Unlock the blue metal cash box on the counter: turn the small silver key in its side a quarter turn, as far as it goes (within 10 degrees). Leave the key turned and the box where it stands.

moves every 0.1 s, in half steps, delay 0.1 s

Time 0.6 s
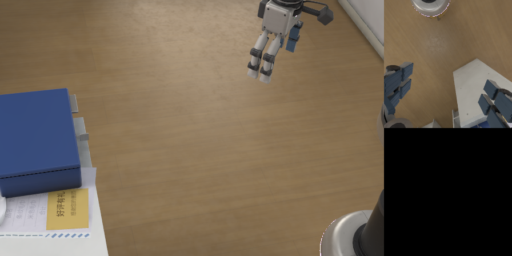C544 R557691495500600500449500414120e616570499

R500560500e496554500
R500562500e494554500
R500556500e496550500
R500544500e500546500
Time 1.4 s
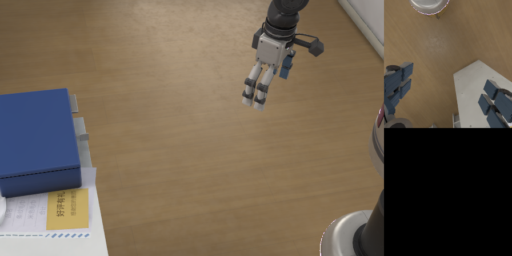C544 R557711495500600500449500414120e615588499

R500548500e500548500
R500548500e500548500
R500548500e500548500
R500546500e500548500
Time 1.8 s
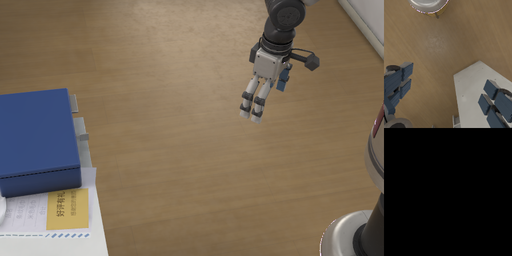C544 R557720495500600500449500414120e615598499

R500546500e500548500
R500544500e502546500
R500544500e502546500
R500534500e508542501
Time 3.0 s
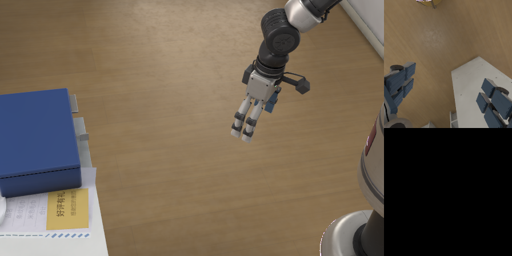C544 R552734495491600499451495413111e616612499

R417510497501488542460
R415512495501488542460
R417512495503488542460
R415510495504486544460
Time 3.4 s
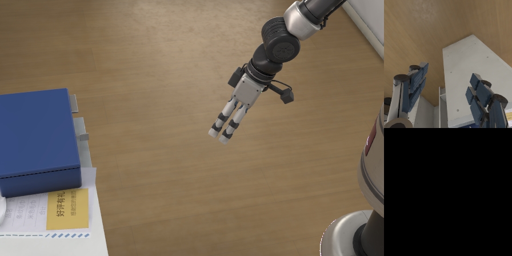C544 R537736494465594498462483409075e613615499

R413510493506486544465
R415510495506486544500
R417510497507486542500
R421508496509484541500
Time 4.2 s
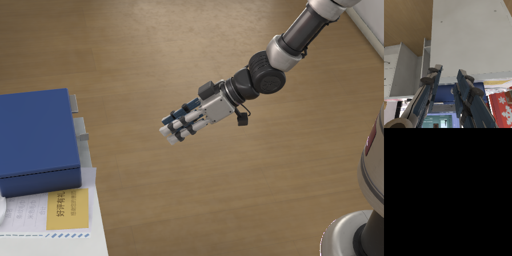C544 R506740492423563493492479402030e599630499

R431508496509482539500
R433506495509482539500
R435508495507484540500
R437506495507486542500
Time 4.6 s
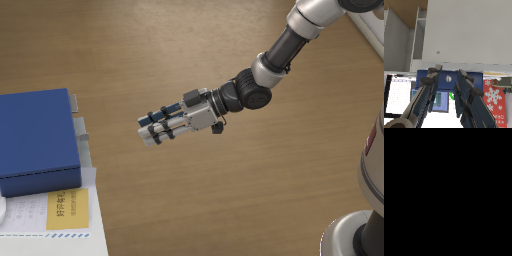C544 R492741491410542487508485401030e591642500

R441508495505486542500
R444506497506486544500
R450506498505488542500
R462504497505492534500
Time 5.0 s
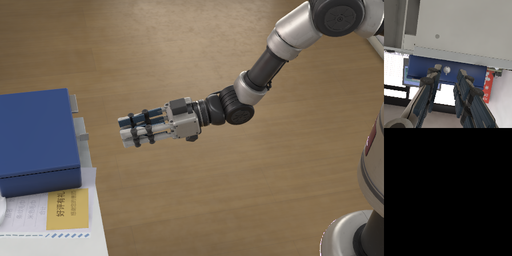C544 R481742490404518479520493402030e584660503

R474502496504494526500
R486500499501496516500
hold
hold
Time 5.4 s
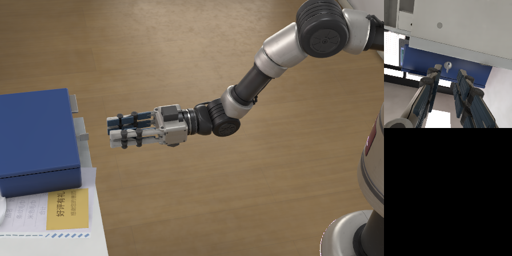C544 R475743489403501475525500403030e581673505

hold
R482502495
R463504491500502500500
R449504486
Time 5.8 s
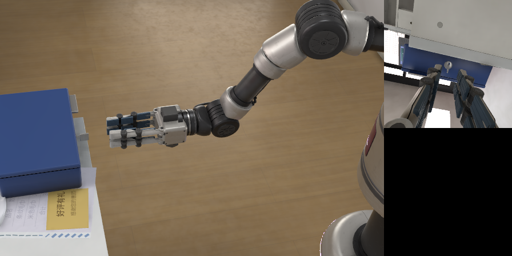C544 R474743489403500475525500403030e581674505

R449504486
R451500486
R459502487
R469502491
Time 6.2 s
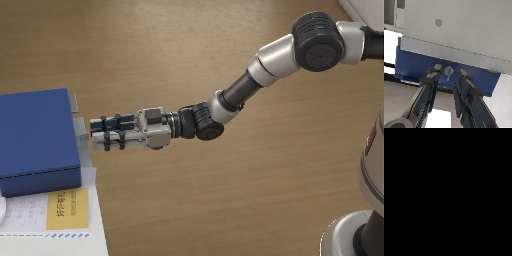C544 R464743487403499475525500403030e580681503

R480502496
R490500497
R496500498500502500500
hold
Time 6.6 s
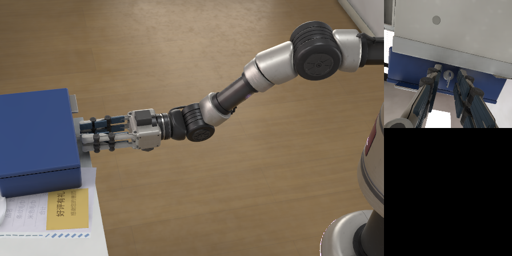C544 R460743486403500475525500403030e580686502

hold
hold
R500500500500500500470
hold
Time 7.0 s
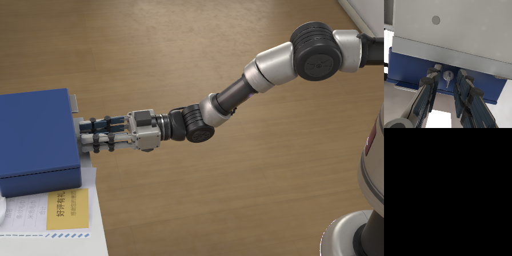C544 R460743486403500476524500403030e580686502

hold
hold
hold
hold
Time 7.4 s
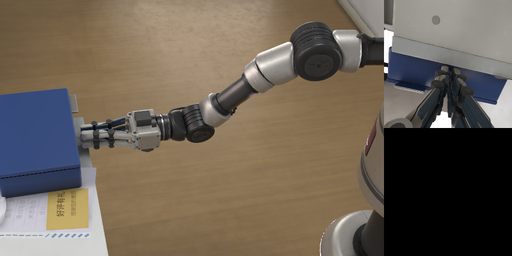C544 R460743485403500476524500403003e580686502

hold
hold
R500500502508500501500
R500500502522500504500
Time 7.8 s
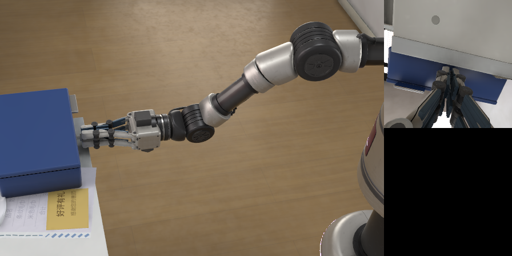C544 R460743485403500476524500403003e580686502

R500500502545500510500
R500500502570500516500
R500500502590500521500
R500500502604500526500
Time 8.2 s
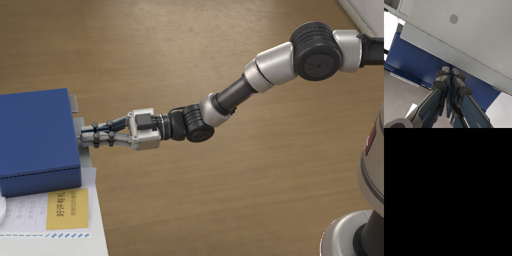C544 R460743485403500476523533408003e580686502

R500500502613502527500
R500500502615502529500
R500500502609502527500
R500500502596502524500
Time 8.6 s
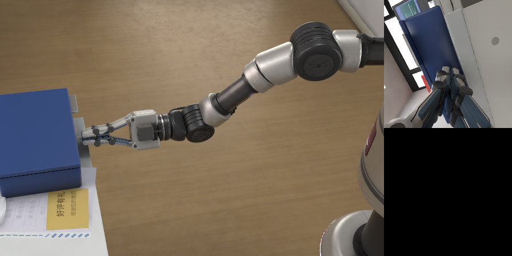C544 R460743485403500475511588454003e580686502

R500500502578502520500
R500500502557502513500
R500498504535502507500
hold
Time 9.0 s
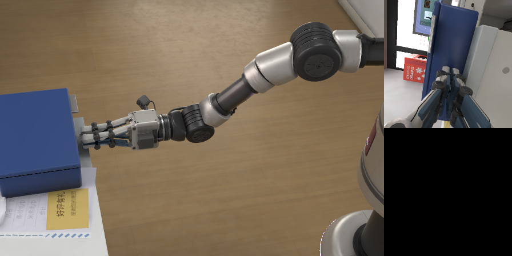C544 R460744485403500475500600499003e580686502

hold
hold
R500498502504502502510
hold
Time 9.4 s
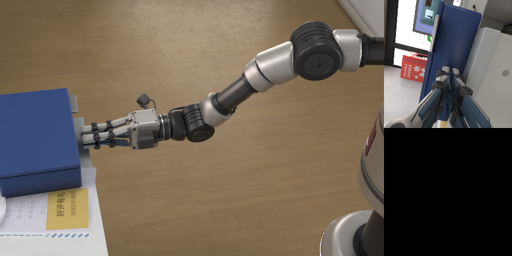C544 R460744485403500476500600502004e580686502

R500500500
R500502498500500500500
R508500501
R525500506
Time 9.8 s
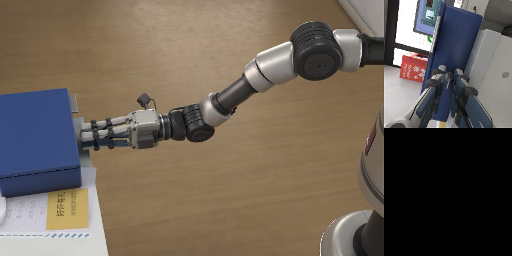C544 R460743486403500476499600503016e580686502

R547500512500500500514
R572498518
R586500521
R588498523
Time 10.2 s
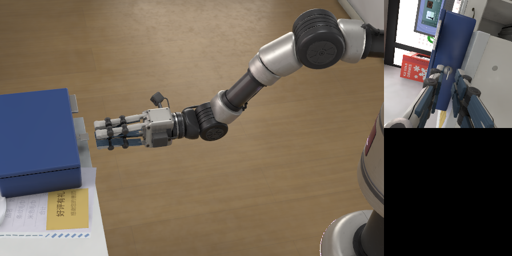C544 R470743488403500476500600503026e581678503

R568500517
R537500509
hold
hold
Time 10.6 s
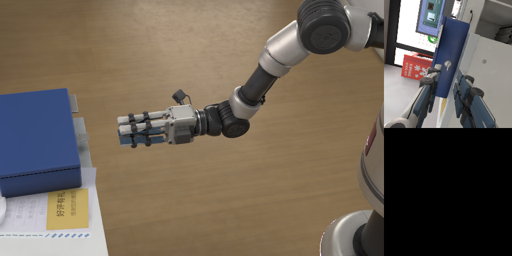C544 R481743491403500476500600503030e581670505

hold
hold
hold
hold
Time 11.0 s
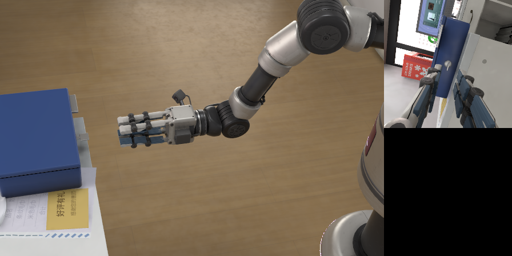C544 R481743491403500476499600503030e581671505

hold
hold
hold
hold
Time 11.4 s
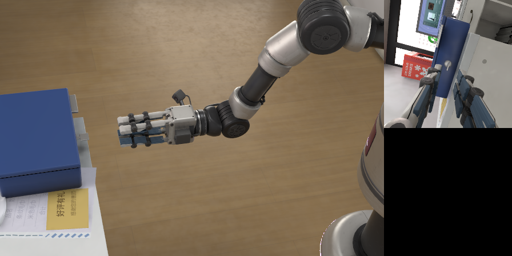C544 R481743491403500476499600503030e581671505

done
